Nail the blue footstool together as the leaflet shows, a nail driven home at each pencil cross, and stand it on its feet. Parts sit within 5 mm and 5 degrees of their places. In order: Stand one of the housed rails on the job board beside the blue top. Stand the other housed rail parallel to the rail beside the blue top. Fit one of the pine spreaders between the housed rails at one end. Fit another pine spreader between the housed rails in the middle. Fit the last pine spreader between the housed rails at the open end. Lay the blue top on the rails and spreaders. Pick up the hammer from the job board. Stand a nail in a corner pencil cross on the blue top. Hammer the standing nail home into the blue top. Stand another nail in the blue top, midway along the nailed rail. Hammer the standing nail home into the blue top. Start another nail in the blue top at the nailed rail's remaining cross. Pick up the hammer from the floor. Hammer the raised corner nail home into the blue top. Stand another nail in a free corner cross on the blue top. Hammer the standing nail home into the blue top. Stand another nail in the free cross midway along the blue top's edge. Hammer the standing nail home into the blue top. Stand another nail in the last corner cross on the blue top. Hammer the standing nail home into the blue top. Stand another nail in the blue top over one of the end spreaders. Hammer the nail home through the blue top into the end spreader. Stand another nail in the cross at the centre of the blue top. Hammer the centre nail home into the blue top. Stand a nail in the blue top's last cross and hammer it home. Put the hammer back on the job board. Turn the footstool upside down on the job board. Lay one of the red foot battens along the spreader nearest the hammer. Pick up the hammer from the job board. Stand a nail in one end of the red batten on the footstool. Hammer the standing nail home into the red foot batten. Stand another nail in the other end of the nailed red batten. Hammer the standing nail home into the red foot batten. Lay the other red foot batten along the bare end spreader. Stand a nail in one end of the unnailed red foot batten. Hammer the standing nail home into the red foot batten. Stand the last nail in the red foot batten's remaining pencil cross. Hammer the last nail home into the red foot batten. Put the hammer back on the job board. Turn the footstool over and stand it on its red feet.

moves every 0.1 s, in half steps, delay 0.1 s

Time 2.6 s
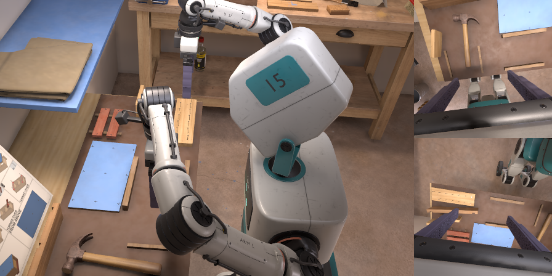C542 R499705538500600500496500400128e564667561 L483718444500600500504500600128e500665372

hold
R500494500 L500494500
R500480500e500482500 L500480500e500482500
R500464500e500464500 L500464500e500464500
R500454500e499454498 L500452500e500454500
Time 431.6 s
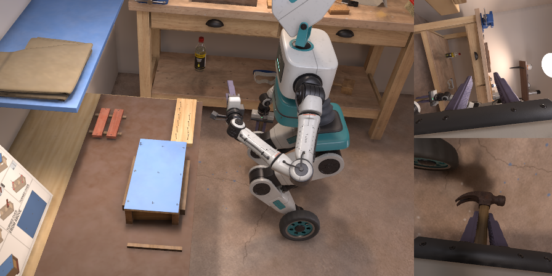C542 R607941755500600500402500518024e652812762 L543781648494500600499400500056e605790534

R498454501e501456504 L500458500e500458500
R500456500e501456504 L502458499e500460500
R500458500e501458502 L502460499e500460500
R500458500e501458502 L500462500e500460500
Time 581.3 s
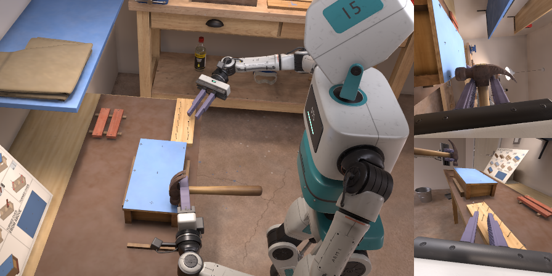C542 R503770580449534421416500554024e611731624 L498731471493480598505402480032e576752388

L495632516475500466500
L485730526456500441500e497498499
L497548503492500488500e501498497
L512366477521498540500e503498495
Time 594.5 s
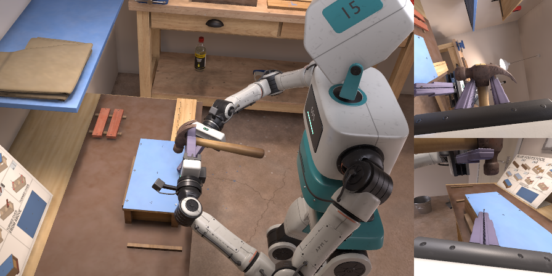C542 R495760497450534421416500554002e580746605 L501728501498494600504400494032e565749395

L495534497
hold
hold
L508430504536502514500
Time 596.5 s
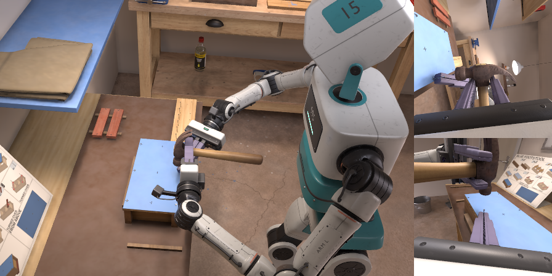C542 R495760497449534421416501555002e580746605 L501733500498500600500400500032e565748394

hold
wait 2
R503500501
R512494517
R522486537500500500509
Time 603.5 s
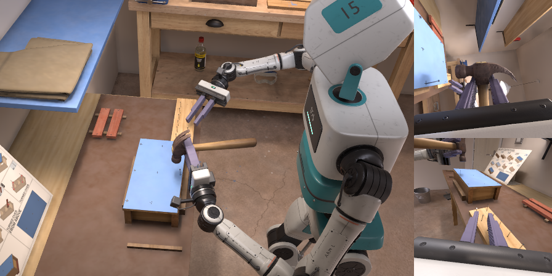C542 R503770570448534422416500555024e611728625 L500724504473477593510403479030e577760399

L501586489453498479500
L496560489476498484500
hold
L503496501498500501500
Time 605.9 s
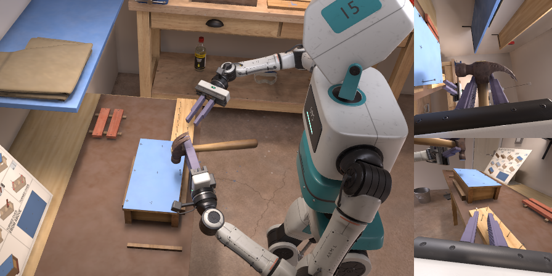C542 R503770570448534422416500555024e611728625 L498733503470477592495404474030e581762400

L498540501497498490500e508504499
L512372484517498541500e497508522
L499472498504500507500e499500503
L491654518475502453500e498484473
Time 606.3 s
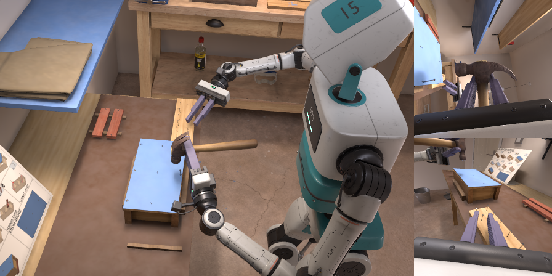C542 R503770570448534422416500555024e611728625 L498734503469477592495404474030e581762400

L498542501497500490500e508504499
L509372482517498541500e496510520
L497470497504500507500e501502502
L491652518477500453500e499484471
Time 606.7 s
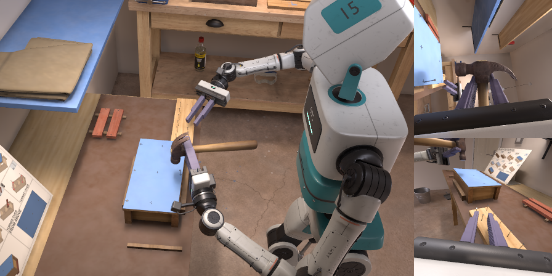C542 R503770570448534422416500555024e611728625 L498734503470477592495404474030e581762400

L500542500497498490500e510504499
L512368484518498543500e499512523
L499470498504500507500e500504506
L491654518477502453500e498484473
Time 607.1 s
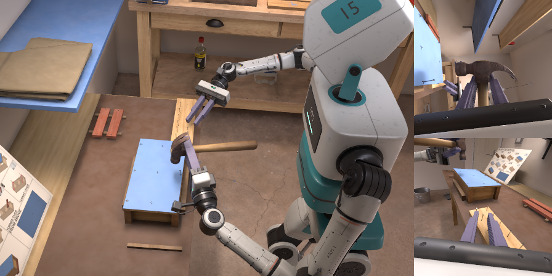C542 R503770570448534422416500555024e611728625 L498734503469477592494403474030e581762400

L498542501497500490500e508502499
L512368484518498545500e499510523
L499470498507500508500e502504506
L490656516477500453500e500486473
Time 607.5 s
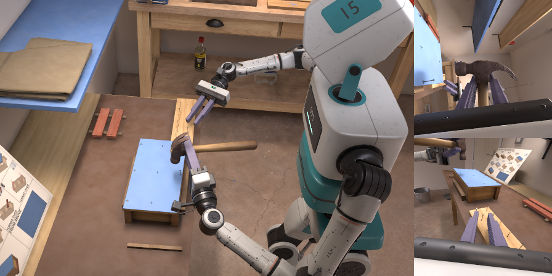C542 R503770570448534422416500555024e611728625 L498734503469477592494404474030e581762400

L497542499497500490500e508504498
L512368484518498543500e499512523
L499470498504500507500e501502504
L493654517475500453500e499484471
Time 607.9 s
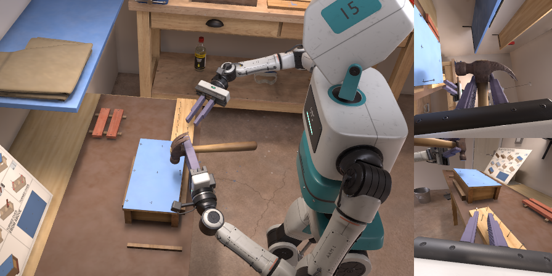C542 R503770570448534422416500555024e611728625 L498734503469477592494404474030e581762400

L497542499497500490500e508504498
L513352481516500550500e493506517
L513386489488502542500e468464466
L514534504442500504500e449406399
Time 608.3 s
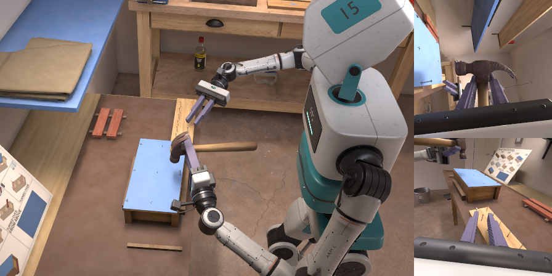C542 R503770570448534422416500555024e611728625 L499727503472479594504402479030e578759397

L503578497453496492500e469426424
L496532493e488470470
L499504498497500499500e496492493
Le499496498
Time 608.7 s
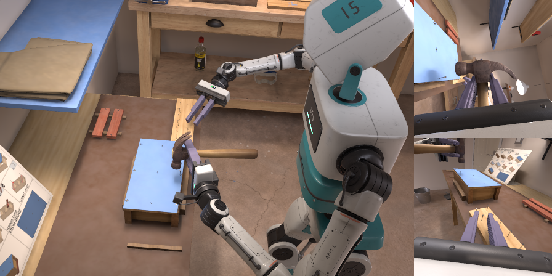C542 R503770570448534422416500555024e611728625 L500737502470499595500400499030e574750387

hold
hold
L521480500485500547500
L539464498471500593500
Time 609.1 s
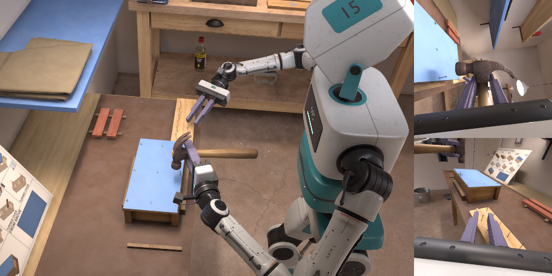C542 R503770570448534422416500555024e611728625 L501736502470500595513401504030e575750387

L539464498465500608500
L529474499467500607500e513504494
L523478499467500607500
L518482498469500600500
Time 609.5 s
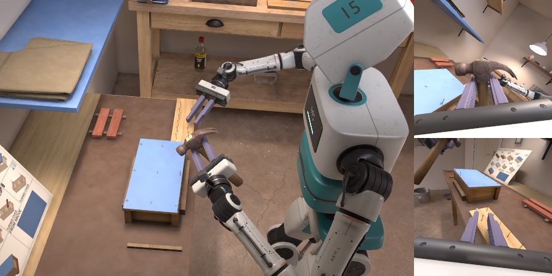C542 R503770570448534422416500555024e611728625 L508730502470500595580446525030e578751386

L513488500480500561500
L504496501494500521511
hold
L500500500500500500500
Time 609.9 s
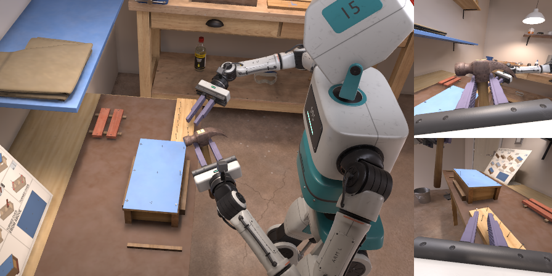C542 R503770570448534422416500555024e611728625 L510729502470500595592473529041e579752386

hold
L500498500500500500460
hold
hold
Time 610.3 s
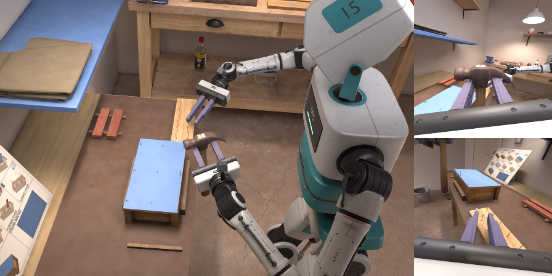C542 R503770570448534422416500555024e611728625 L510729502470500595592473529041e579752386

hold
hold
hold
L500498500504500492500
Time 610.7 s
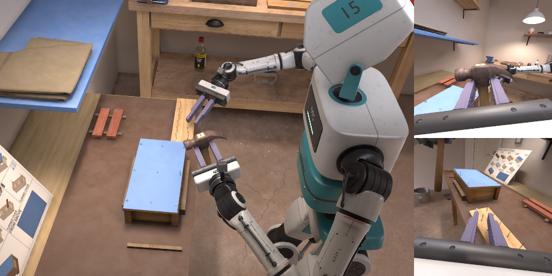C542 R503770570448534422416500555024e611728625 L510729502470501595592473529033e579752386

L494504500515500453500
L485512500527500414500
L479516500534500395500
L475518502533500393500e483488499
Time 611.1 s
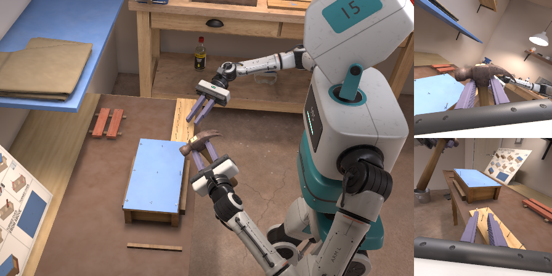C542 R503770570448534422416500555024e611728625 L507731502470500595563425520033e578751386

L467526502533500393500e478490503
L461532502532500402500e480496510
L473522500520500439500e488500510
L492506501506500479500
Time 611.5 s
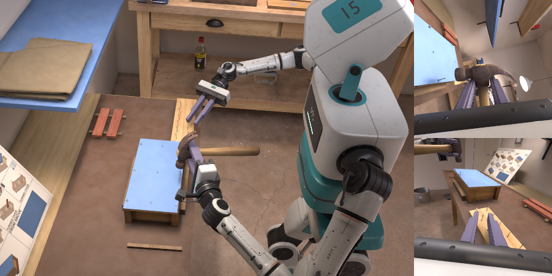C542 R503770570448534422416500555024e611728625 L500737502471499596501400500033e574750388

hold
hold
hold
L500496500
L502464499518500509500
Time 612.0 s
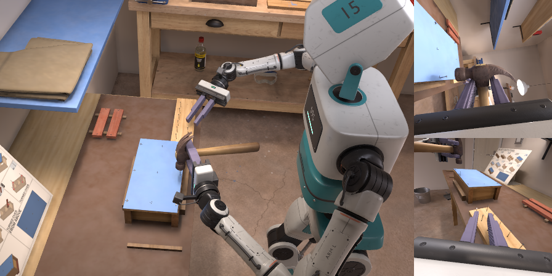C542 R503770570448534422416500555024e611728625 L500737502471500596500400500033e574750387

L503408495547504523500
L503402489552502524500
L501444491529500512500
L494562508498500480500
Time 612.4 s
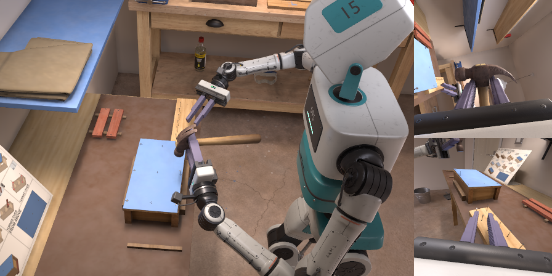C542 R503770570448534422416500555024e611728625 L500722501474470592513405472033e580762401

L483716524469500434500e506486465
L488662516476498451500e504488472
L507406487513500527500e499506511
L507408489514502531500e502508514
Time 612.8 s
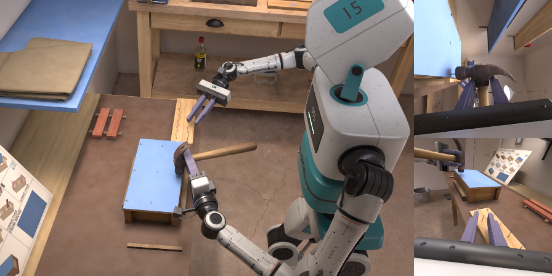C542 R503770570448534422416499555024e611728625 L499739503470482594496402480032e581762399

L493584511487500473500e493488485
L493624511482500464500
L507402487516500531500
L504406486512498530500
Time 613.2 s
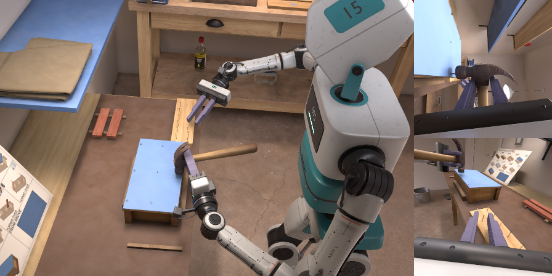C542 R503770570448534422416500555024e611728625 L499739503470482594497402480031e581762399

L495584510487500471500e494486481
L495624512482500464500
L507400487516500531500
L504404486514500531500
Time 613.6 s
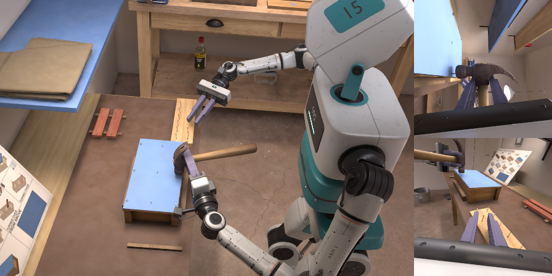C542 R503770570448534422416500555024e611728625 L499739503470482594496402480031e582762399

L492580509487500473500e492486482
L495620510483500466500e500490481
L507400489516500531500e504512518
L507402487514500531500e501508510
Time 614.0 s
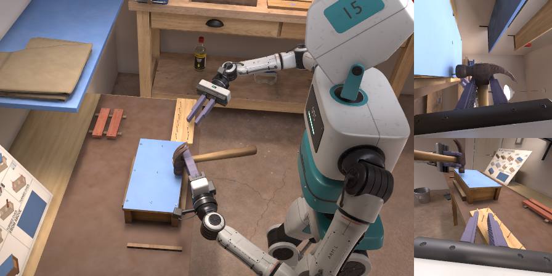C542 R503770570448534422416500555024e611728625 L499740503470482594496402480031e581762399

L494578508487500473500e493488485
L495622510482500464500e504492486
L507400489516500531500e504512518
L507400489512500532500e501506508
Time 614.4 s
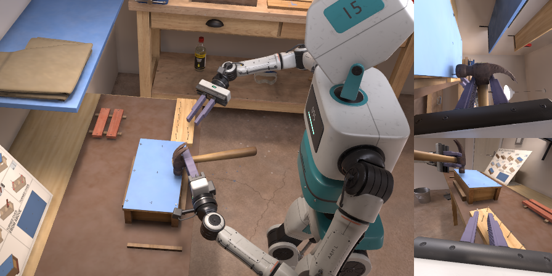C542 R503770570448534422416500555024e611728625 L499740503470482594496402480031e581762399

L494580508487500473500e493488483
L495624510484500463500e503492484
L507402487518500530500e504512520
L507400489512500532500
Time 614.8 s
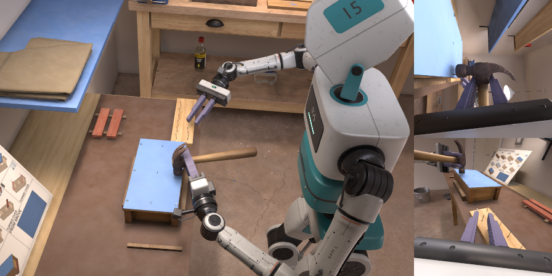C542 R503770570448534422416500555024e611728625 L499740503470482594496402480030e581761398

L495580510487500473500
L493622511484500463500
L507400489518500530500e502512518
L507398489512500532500
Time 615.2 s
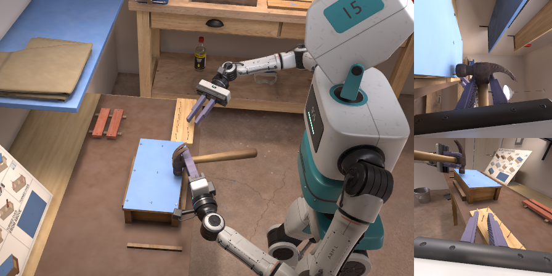C542 R503770570448534422416500555024e611728625 L499740503470482594496402480030e581762399

L494580508485500473500
L492626509482498464500
L507404487518500530500e504512518
L509398489517500532500
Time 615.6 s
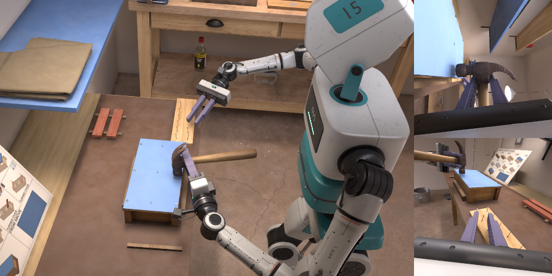C542 R503770570448534422416500555024e611728625 L499740503470482594496402480030e581762398

L493580511487500473500
L493622513482500464500
L507400487516500531500e504510518
L515346483511502549500e486492496
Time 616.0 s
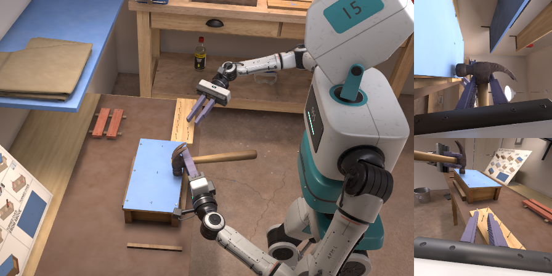C542 R503770570448534422416500555024e611728625 L499740503470483594496402480030e581761398

L511444496473500519500e456434434
L503552503455498491500e459420423
L497540497476498491500e480456462
L500506500e495488491
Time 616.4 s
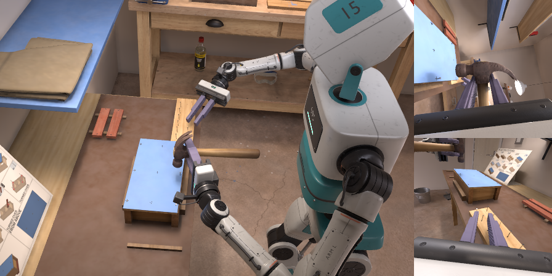C542 R503770570448534422416500555024e611728625 L500737502470500595500400500030e574749387

Le500498500
hold
R500500500
L504494501499500509500
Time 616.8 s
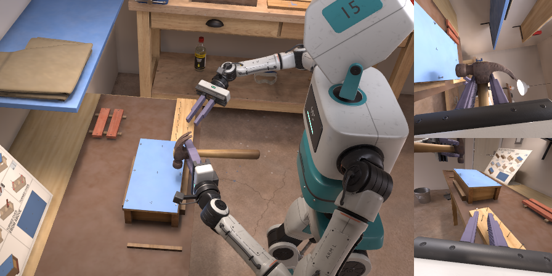C542 R503770570448534422416500555024e611728625 L500737502470500595500400500030e574749387

L521488500487500546500
L537484499475500586500
L537484499468500605500e525514494
L529488499467500607500e520512498
